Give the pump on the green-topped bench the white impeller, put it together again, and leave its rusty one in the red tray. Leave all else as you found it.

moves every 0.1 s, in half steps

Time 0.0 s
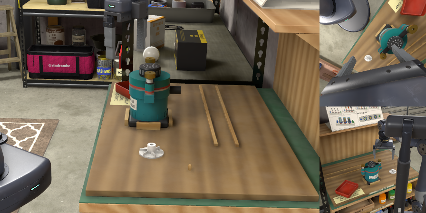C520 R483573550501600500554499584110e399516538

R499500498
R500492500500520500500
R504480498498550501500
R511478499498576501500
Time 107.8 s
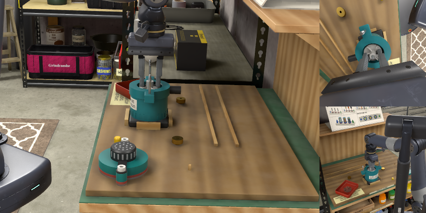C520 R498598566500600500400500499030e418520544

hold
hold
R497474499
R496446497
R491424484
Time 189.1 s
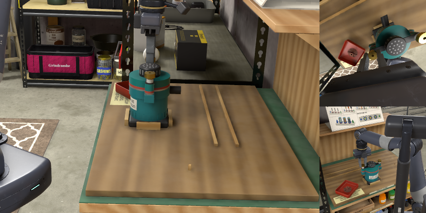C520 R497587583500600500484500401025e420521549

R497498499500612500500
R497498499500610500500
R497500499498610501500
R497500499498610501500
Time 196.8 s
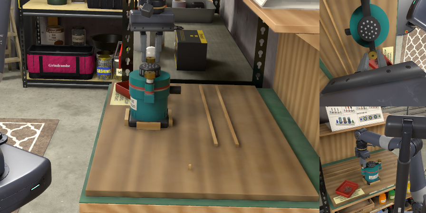C520 R497587583500600500400500494025e420521549

R498500501500610500500
R498500501499610498500
R498500501499610498500
R500500500499610498500
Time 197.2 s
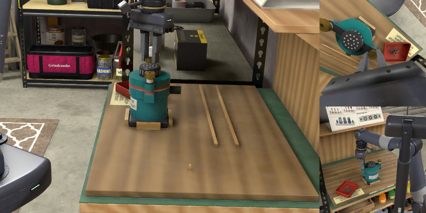C520 R497587583500600500428500570025e420521549

R500500500499610498500
R500500500499610498500
R500500500499610498500
R500500500499612498500
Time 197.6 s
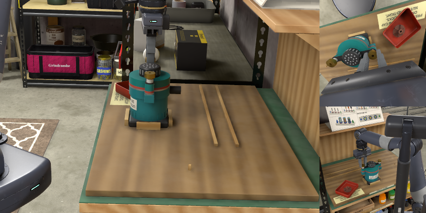C520 R497587583499600500503500600025e420521549

R499500498499610498500
R499500498497608499500
R499500498497610499500
R499500498497610499500
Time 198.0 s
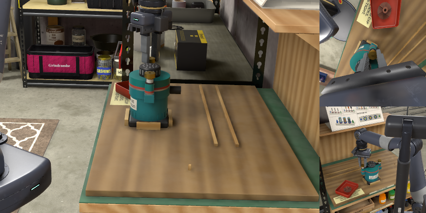C520 R497587583500600500568500573025e420521549

R499500498497612499500
R499500498499610498500
R499500498499610498500
R499500498499610498500
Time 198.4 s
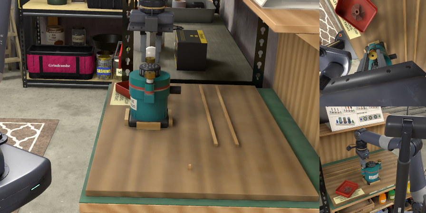C520 R497587583500600500599500489025e420521549

R499500498499612498500
R499500498499612498500
R499500498499602498510
R497500499499564498500
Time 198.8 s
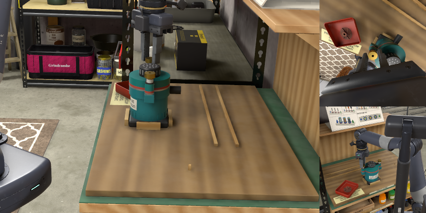C520 R497587583500600500564500423035e420521549

hold
R498498496500504500500
hold
R499498498
hold
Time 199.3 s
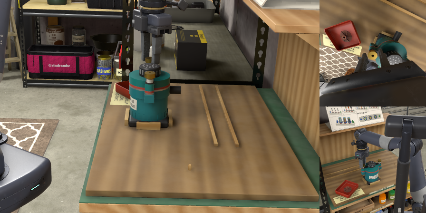C520 R497587583500600500560500420035e420521549

hold
hold
R499500498500456500500
R497500499500412500500
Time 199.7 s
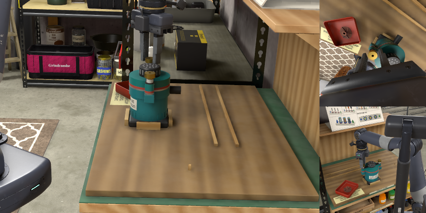C520 R497587583500600500570500429035e420521549

R497498499500398500500
R499498498500396500500
R499498498501396502500
R499498498501396502500
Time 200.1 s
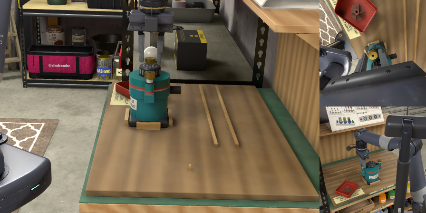C520 R497587583500600500600500508035e420521549

R499498498503396501500
R499500498502396499500
R497500499500396500500
R497498499500396500500
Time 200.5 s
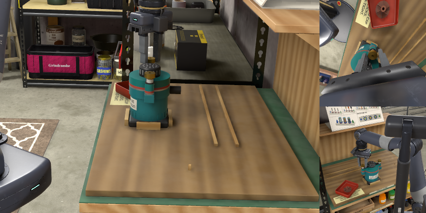C520 R497587583500600500565500576035e420521549

R499498498501396502500
R499498498501396502500
R499500498501394502500
R497500499500396500500
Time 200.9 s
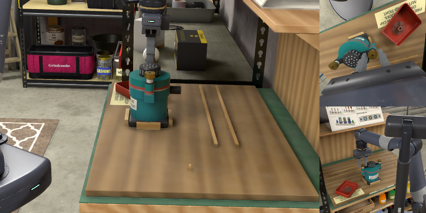C520 R497587583500600500492500600035e420521549

R497500499500396500500
R499498498500396500500
R499498498501396502500
R499498498501402502500
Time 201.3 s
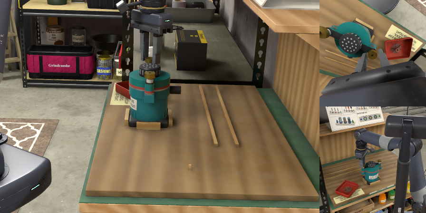C520 R497587583500600500424500566035e420521549

R499498498500438500500
hold
hold
R497500499502500499477
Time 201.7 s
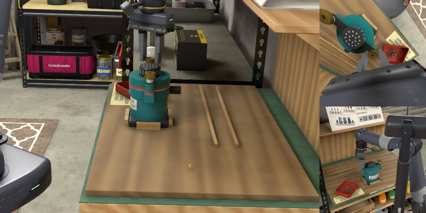C520 R497587583500600500414500551035e420521549

hold
hold
hold
hold
hold
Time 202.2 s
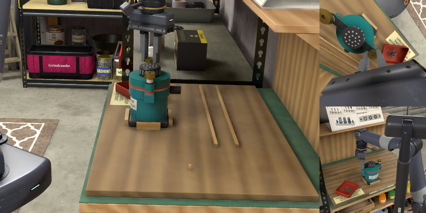C520 R497587583501600500414500551024e420521549

R497498499500546500500
R497498499500590500500
R497498499500606500500
R497498499500606500500
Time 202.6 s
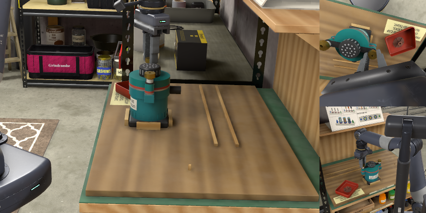C520 R497587583500600500461500592024e420521549

R497498499498608501500
R497498499498608501500
R497498499499608498500
R497500499499606498500
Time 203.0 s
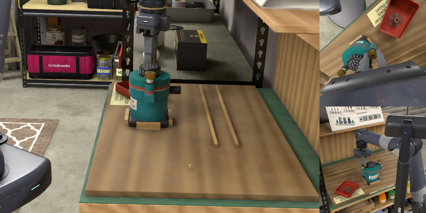C520 R497587583500600500539500592024e420521549

R497500499499608498500
R497500499498608501500
R497500499498608501500
R497500499499606498500
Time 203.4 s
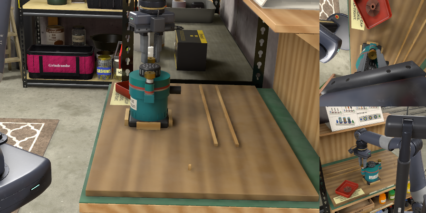C520 R497587583500600500593500536024e420521549

R497500499499608498500
R497500499500602500500
R497500499500564500500
hold
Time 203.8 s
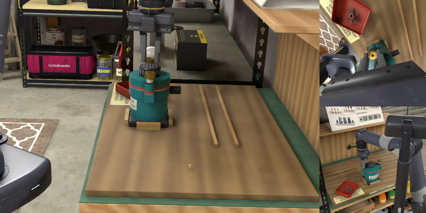C520 R497587583500600500598500480024e420521549

hold
hold
R497500499500502500514
hold
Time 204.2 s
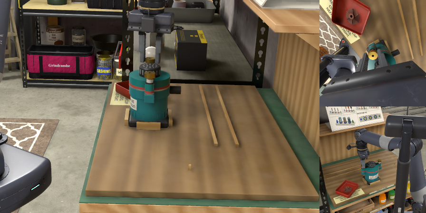C520 R497588583500600500598500479034e420521549

R499498498500502500500
hold
hold
hold
R499476498500502500500
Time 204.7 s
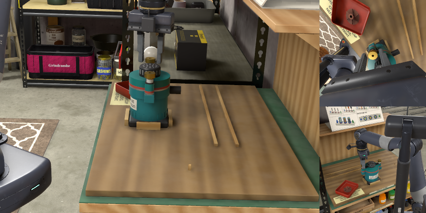C520 R497587583500600500598500478038e420521549

R498452496500508500500
R492432489500530500500
R483422477500552500500
R475424466500562500500
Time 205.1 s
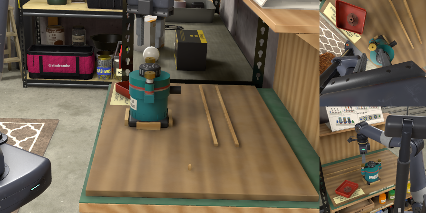C520 R496574581500600500591500458038e418520548

R468434458499562498540
R471450463500562500540
R479466475500558500540
R491484487500536500540
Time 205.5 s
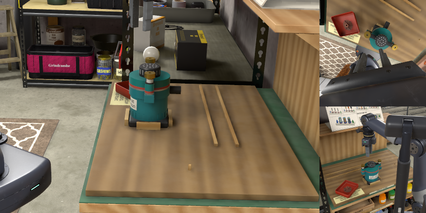C520 R490563573500600500562500422038e412519544

R497494495500512500540
R499498498500502500537
hold
hold
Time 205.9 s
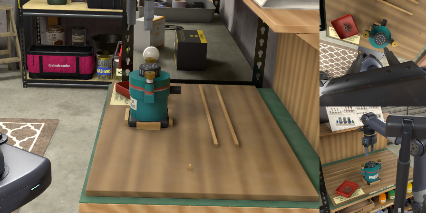C520 R490562573500600500558500418070e412518544

hold
hold
hold
hold
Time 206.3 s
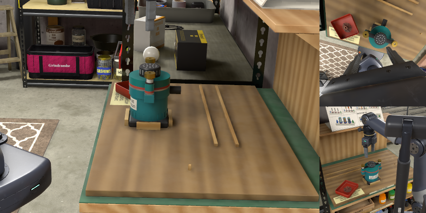C520 R490562573500600500558500418080e412518544

hold
hold
hold
hold
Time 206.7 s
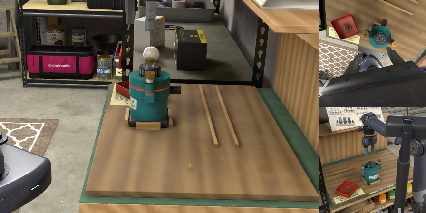C520 R490562573500600500558500418080e412518544

done
